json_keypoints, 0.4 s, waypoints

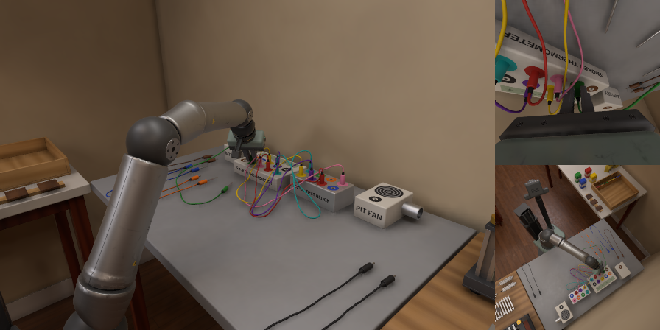R 697 82 69, 55 21 -81, -37 93 -1, 12. Base. Camera -184 -533 469, 76 54 -37, 57 -82 -3
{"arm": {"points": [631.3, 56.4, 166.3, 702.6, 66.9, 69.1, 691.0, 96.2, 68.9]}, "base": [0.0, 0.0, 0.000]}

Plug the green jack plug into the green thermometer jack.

{"arm": {"points": [632.0, 55.7, 165.6, 705.4, 59.9, 67.9, 688.3, 103.1, 68.0]}, "base": [0.0, 0.1, 0.000]}
